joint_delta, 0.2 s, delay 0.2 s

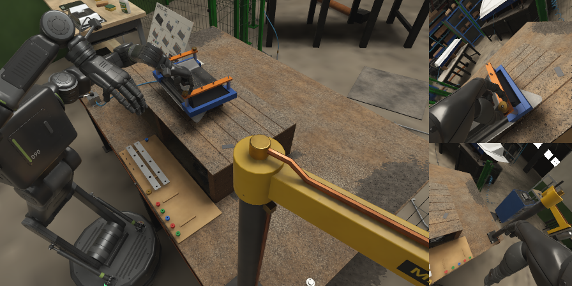R joints 130 2 -80 71 -90 101 -111, 431 71 639, 0 0 -100, 100 0 0, 96, tips 15 -12 123, 21 106 124, 4 106 125, -13 107 122, -28 104 102. L joints 66 79 -45 116 57 -104 73, 406 459 398, 0 0 -100, -67 -74 0, 3, tips 2 -34 124, 28 -60 125, 6 -44 70, -10 -42 62, -21 -40 55. Torso joints 378. Base. Camera 885 -399 1090, -27 63 -73, 94 33 -5

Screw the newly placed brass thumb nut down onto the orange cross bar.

L500500500500500501500505t499504500i501495500m500500500r500500500l500500500 B500500500
